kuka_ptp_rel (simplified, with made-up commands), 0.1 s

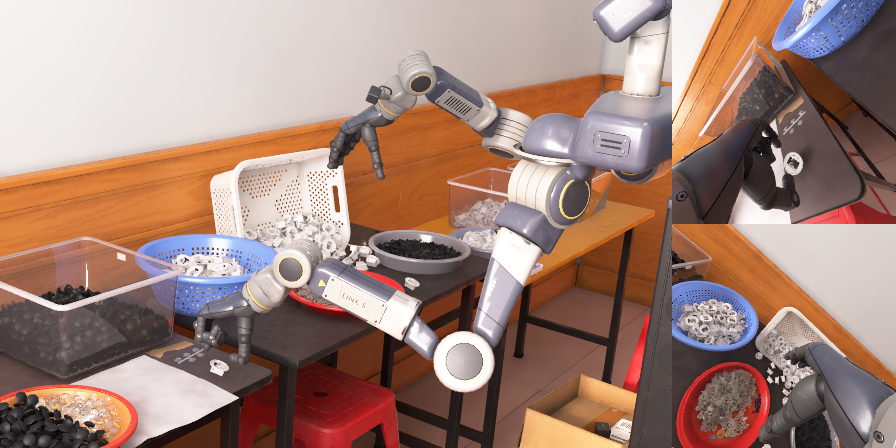R joints 4 89 -62 74 46 -99 57, 578 24 279, 0 0 -100, 100 0 0, 96, tips 15 -12 123, 21 106 124, 4 106 125, -13 107 122, -28 104 102. L joints 71 35 -48 86 28 -65 -18, 517 485 30, 8 20 -98, -99 -8 -9, 26, tips 16 -19 107, 16 -75 107, 6 -43 74, -10 -40 66, -22 -40 58. Torso joints 426. Camera -501 1616 717, 55 -79 -28, -81 -59 7

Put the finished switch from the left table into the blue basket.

L: PTP_REL {A1 0.48, A2 0.75, A3 -0.38, A4 -0.73, A5 2.88, A6 -0.21, A7 -4.55}
L: SET_little({little_x 1.0, little_y 1.0, little_z 1.2})
